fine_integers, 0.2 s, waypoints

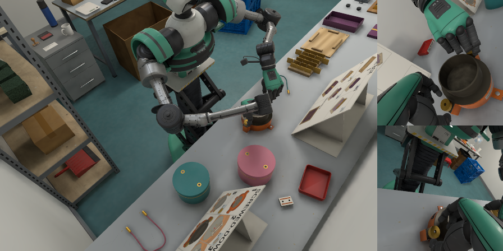R 420 -72 928, 0 0 -100, -81 59 0, 23, tips 15 20 124, 15 73 125, 6 43 74, -10 40 66, -21 39 60. L 420 87 926, 0 0 -100, -83 56 0, 23, tips 15 -20 125, 15 -73 125, 6 -43 74, -10 -40 66, -22 -39 60. Base. Camera 798 -669 1778, -51 38 -77, 72 68 -13
42018,-7176,92766,14300,-27949,45,2319,1481,2006,12416,1530,7319,12526,642,4331,7382,-983,4004,6593,-2148,3882,5980,42011,8745,92630,-14802,27676,-42,2317,1506,-2022,12467,1509,-7349,12540,607,-4330,7437,-965,-4004,6624,-2164,-3861,6006,0,0,0

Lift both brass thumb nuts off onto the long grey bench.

42059,-7167,91470,14321,-27945,34,2330,1501,1990,12423,1531,7304,12522,638,4328,7387,-985,4007,6623,-2097,3889,5921,42037,8738,91350,-14771,27783,-89,2285,1492,-1960,12472,1501,-7297,12539,600,-4336,7452,-958,-3994,6642,-2151,-3862,6011,0,1,0
